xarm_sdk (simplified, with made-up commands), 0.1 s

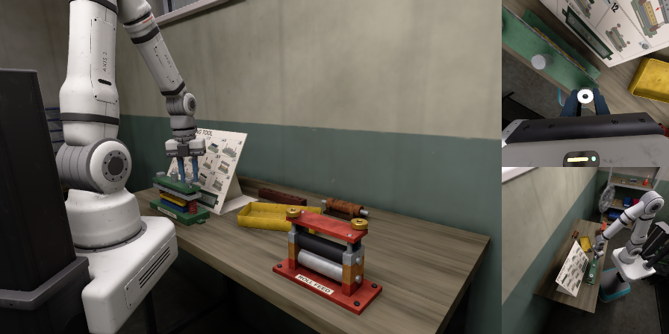R 365 -72 138, 0 -1 -100, 18 -98 1, 28. Base. Camera -494 -453 402, 95 20 -25, 20 -98 -5
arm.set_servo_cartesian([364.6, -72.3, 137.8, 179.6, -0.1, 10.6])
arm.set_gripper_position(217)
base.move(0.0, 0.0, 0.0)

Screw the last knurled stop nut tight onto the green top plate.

arm.set_servo_cartesian([363.9, -71.7, 130.6, 179.6, -0.1, 9.6])
arm.set_gripper_position(0)
base.move(-0.2, 0.0, 0.0)
